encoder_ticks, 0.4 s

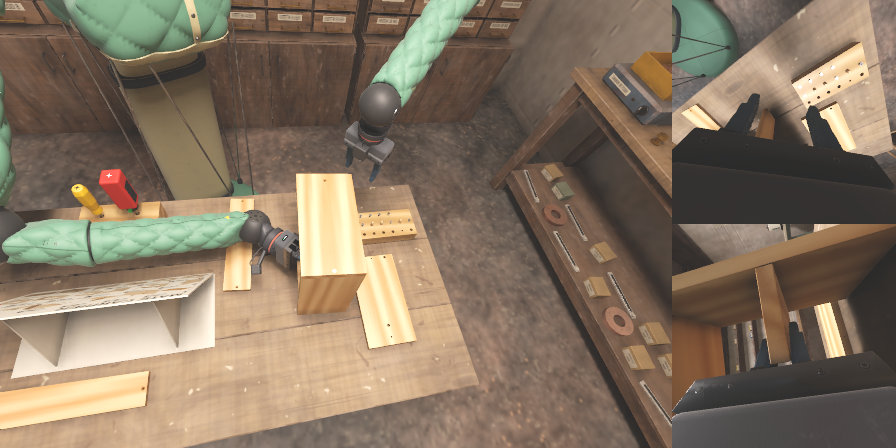R joints 37 30 -84 100 -59 -54 16, 733 47 118, 94 35 0, 0 1 -100, 16. L joints 89 59 -116 125 72 -68 -1, 578 277 209, 1 0 -100, 94 33 1, 66. Torso joints 890. Base. Camera 950 -181 868, -35 39 -85, 58 80 13
2471,2390,1091,3186,1382,1438,2228,16,3059,2725,722,3475,2865,1270,2036,66,890,0,0,2048

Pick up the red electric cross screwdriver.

2472,2389,1090,3184,1384,1438,2226,0,3022,2611,751,3554,2823,1226,2338,66,890,0,0,2048
